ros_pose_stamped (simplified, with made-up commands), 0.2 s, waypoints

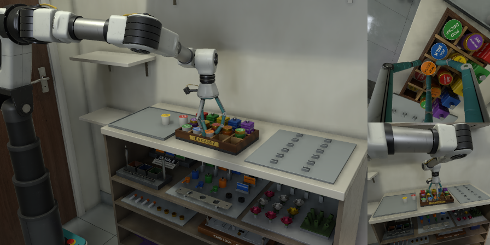R 438 -601 55, 0 0 -100, 100 -8 0, 47, tips 0 -30 199, 26 15 199, -26 15 199. Base. Camera -708 -1269 604, 77 53 -36, 55 -83 -4
pose: {position: {x: 0.4375, y: -0.6005, z: 0.0554}, orientation: {x: 0.735, y: 0.678, z: -0.002, w: 0.001}}
gripper: {position: 0.0474}
thumb: {thumb_x: 0.0000, thumb_y: -0.0302, thumb_z: 0.1992}
index: {index_x: 0.0258, index_y: 0.0149, index_z: 0.1995}
middle: {middle_x: -0.0262, middle_y: 0.0151, middle_z: 0.1994}
base: {forward: 0.0000, left: 0.0000, turn_left: 0.000}

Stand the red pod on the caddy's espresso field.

pose: {position: {x: 0.4368, y: -0.6013, z: 0.0667}, orientation: {x: 0.735, y: 0.678, z: -0.002, w: 0.001}}
gripper: {position: 0.0485}
thumb: {thumb_x: 0.0000, thumb_y: -0.0301, thumb_z: 0.1992}
index: {index_x: 0.0265, index_y: 0.0155, index_z: 0.1997}
middle: {middle_x: -0.0259, middle_y: 0.0148, middle_z: 0.1990}
base: {forward: 0.0000, left: 0.0001, turn_left: 0.000}
